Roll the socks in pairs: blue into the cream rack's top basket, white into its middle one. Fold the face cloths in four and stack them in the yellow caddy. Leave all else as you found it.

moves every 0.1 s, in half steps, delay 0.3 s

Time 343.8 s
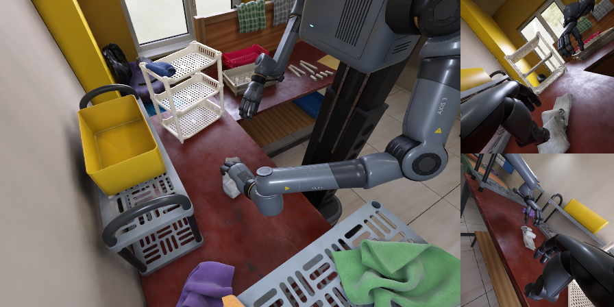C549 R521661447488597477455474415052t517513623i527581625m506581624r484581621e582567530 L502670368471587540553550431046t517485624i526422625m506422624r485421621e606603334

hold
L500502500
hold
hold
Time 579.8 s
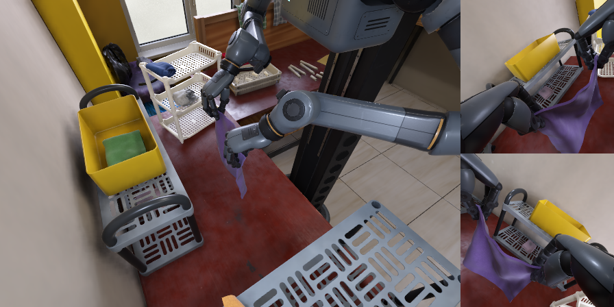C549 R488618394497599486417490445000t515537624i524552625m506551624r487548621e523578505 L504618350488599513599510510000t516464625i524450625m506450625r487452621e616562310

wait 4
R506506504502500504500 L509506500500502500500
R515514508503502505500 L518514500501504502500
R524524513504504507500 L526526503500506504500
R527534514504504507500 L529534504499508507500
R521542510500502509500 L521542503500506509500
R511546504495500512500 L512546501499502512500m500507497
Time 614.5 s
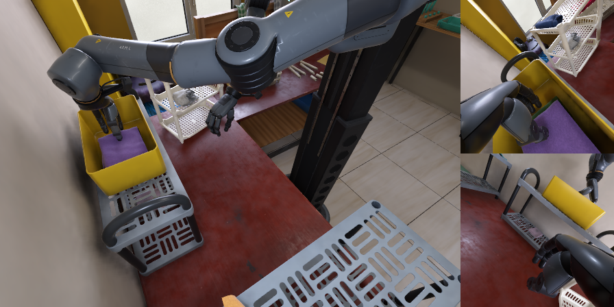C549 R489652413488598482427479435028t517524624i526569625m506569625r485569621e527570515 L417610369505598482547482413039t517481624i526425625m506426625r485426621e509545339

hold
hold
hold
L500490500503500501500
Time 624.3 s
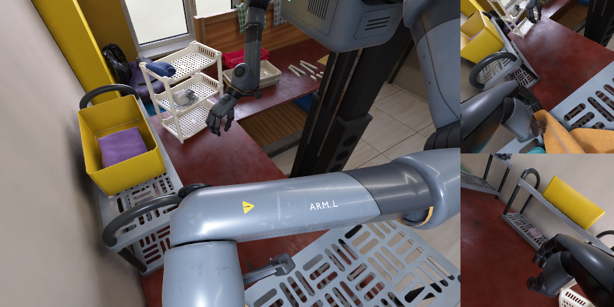C549 R489652413488598482427479435028t517524624i526569625m506569625r485569621e527570515 L497616265520591464545459421018t517470623i525436624m506435624r486437621e577553293

L504494494519500511500i500504500m500504500r500505500
L504492494519500511500t500496500i500504500m500504500r500505500
L504492494516500510500i500504500m500504500r500505500
L504492494512500507500t500497500i500504500m500504500r500506500
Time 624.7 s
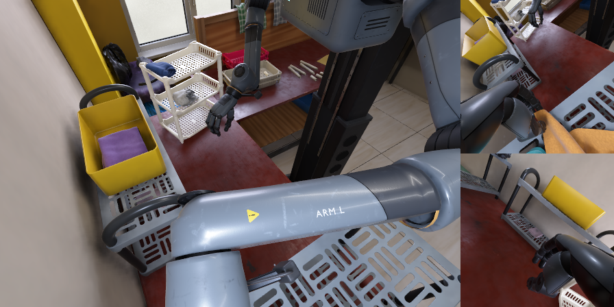C549 R489652413488598482427479435028t517524624i526569625m506569625r485569621e527570515 L497615265517594470547465419015t517470623i525439624m506438624r486442621e577553293

L504492494512500505500t500496500i500504500m500504500r501506500
L501492497509500505500i500504500m500504500r501506500
Lt500496500i500505500m500504500
L502498499t500496500i500505500m500505500
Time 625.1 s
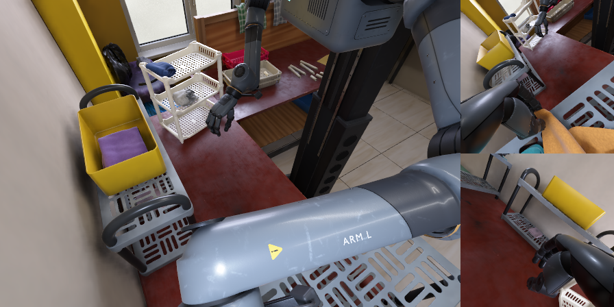C549 R489652412488598482427479435028t517524624i526569625m506569625r485569621e527570515 L497613264511597480548478415007t517466623i524443624m506443624r487448621e578553293

L502498499t500496500i500505500m500505500
Lt500495500i499506499m500505500
Lt500493500m500504500
Lt501495499m500501500
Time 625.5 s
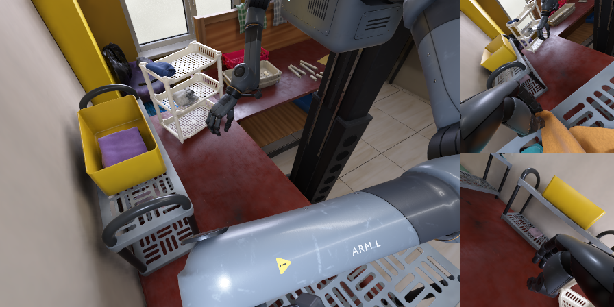C549 R489652413488598482427479435028t517524624i526569625m506569625r485569621e527570515 L498613264509598483549481415000t517464624i524447625m506448625r487453621e578553293

Lt502487496i499509497m500503499
Lt503480492i499514494m500506497
Lt503476491i499515494
hold
hold
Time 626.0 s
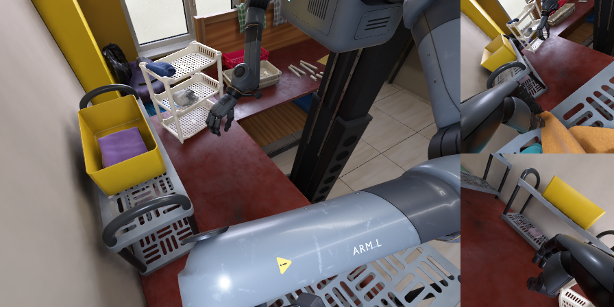C549 R489652413488598482427479435028t517524624i526569625m506569625r485569621e527570515 L498613264509598483549481415000t516464625i524448625m506452625r487453621e578553293

L500498500t504479492
L502488499502500499500
L504478498504498498500
L505466497505498497500
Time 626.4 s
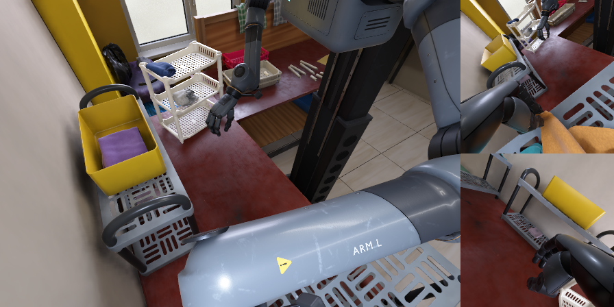C549 R489652413488598482427479435028t517524624i526569625m506569625r485569621e527570515 L498612264509598483549481415000t515461624i524448625m506455623r487453621e578553293

L506456499507496496500
L509450500509496496500
L511452504509496496500
L510454506511496495500
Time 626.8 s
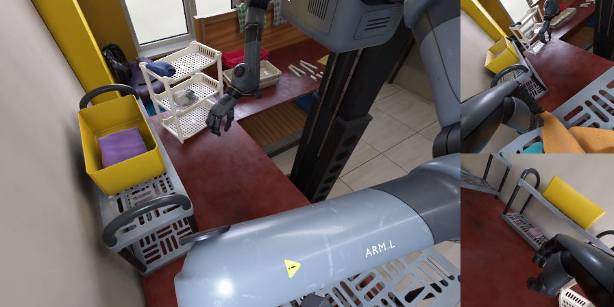C549 R489652412488598482427479435028t517524624i526569625m506569625r485569621e527570515 L499606264511599487550483415000t515461624i524448625m506455623r487453621e578551291

L511454508510496493500
L510454511512496492500
L511454513512494492500
L512454514512494492500
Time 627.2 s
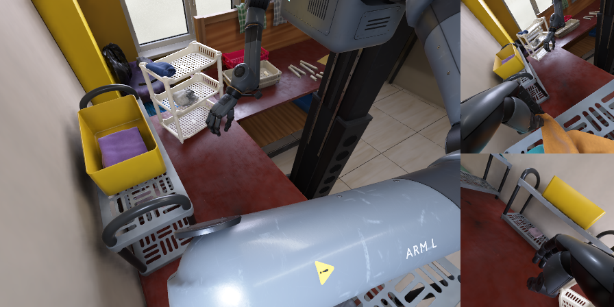C549 R489652413488598482427479435028t517524624i526569625m506569625r485569621e527570515 L501595265515599494552487416000t515461624i524448625m506455623r487453621e579547290

L511458517512496492500
L507466514512496492500e499482494
L505476511508498494500e501478493
L503488505
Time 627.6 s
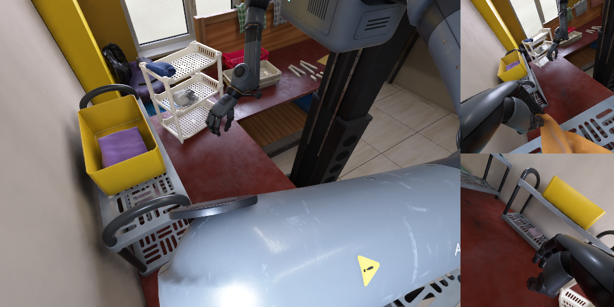C549 R489652413488598482427479435028t517524624i526569625m506569625r485569621e527570515 L503587268520598503554491417000t515461624i524448625m506455623r487453621e579545289

L501496502502500499500
hold
hold
hold
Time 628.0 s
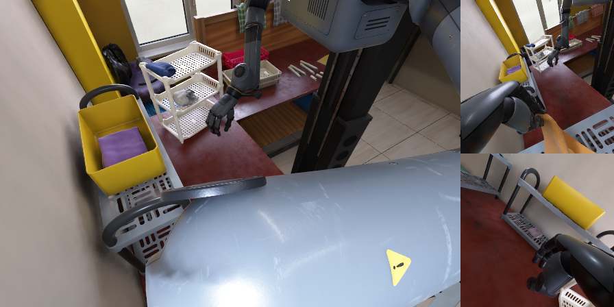C549 R489652413488598482427479435028t517524624i526569625m506569625r485569621e527570515 L504582270524597507555493417000t515461624i524448626m506455623r487453621e580542288

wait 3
L499494507501498497500
L499486516503498496500
L499478525504498496500e506482495
L498474532506498495500e505472491
L496472538508498494500e504476494
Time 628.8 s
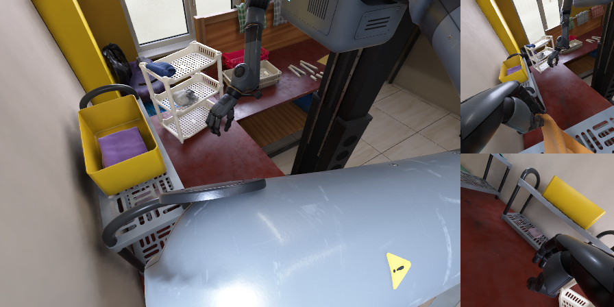C549 R489652412488598482427479435028t517524624i526569625m506569625r485569621e527570515 L504581271525597509556493417000t515461624i524448626m506455623r487453621e579542288

L494472538508498494500e501488497
L493474539508498494500e497498499
L493478539506498495500
L492482542506498495500
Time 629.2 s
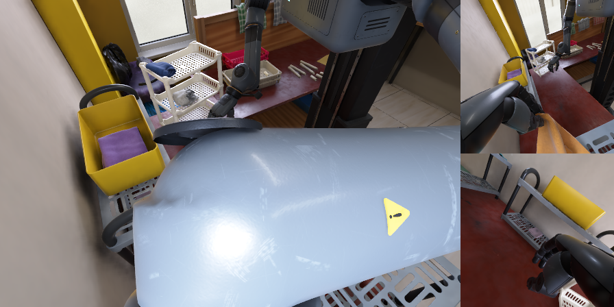C549 R489652413488598482427479435028t517524624i526569625m506569625r485569621e527570515 L504577278528595513556494418000t515461624i524448626m506455623r487453621e581538287

L493484544506498495500
L491488545506498495500
L491492545504498496500
L489498546503498496500
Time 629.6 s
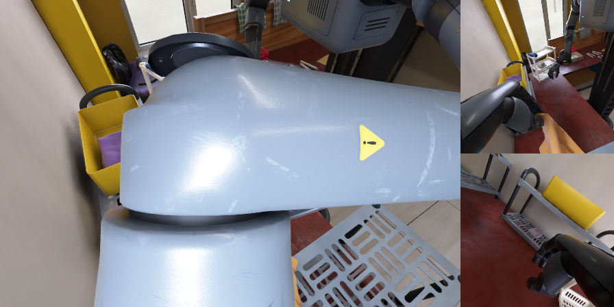C549 R489652413488598482427479435028t517524624i526569625m506569625r485569621e527570515 L502572286532593518558496418000t515461624i524448626m506455623r487453621e580537287

L489502546503498496500
L489504546503498496500
L489506546503498496500
L488510544
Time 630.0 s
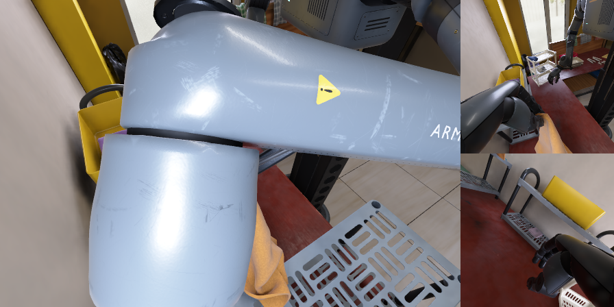C549 R489652413488598482427479435028t517524624i526569625m506569625r485569621e527570515 L500570296535591521558496419000t515461624i524448626m506455623r487453621e580538287

L488512544502500499500
L488512544502500499500
L488514544502498499500
L485516543502498499500
